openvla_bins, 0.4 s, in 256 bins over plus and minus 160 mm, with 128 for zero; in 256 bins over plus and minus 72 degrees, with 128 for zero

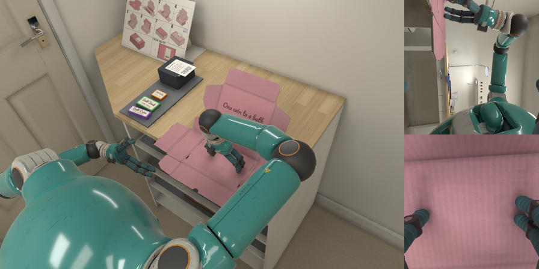R 80 88 1121, 23 54 81, 78 39 -48, 101, tips 0 -59 146, 12 58 147, -12 59 146. L -208 82 1132, 88 10 -47, -27 -70 -66, 126, tips 0 84 140, 12 -83 141, -12 -83 141. Base. Camera 913, -10 -67 -74

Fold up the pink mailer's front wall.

128 129 129 128 128 128 198 128 128 128 128 128 128 128 127 128 190 155 105 127 129 125 251 128 117 132 128 140 132 128 138 133 128 128 128
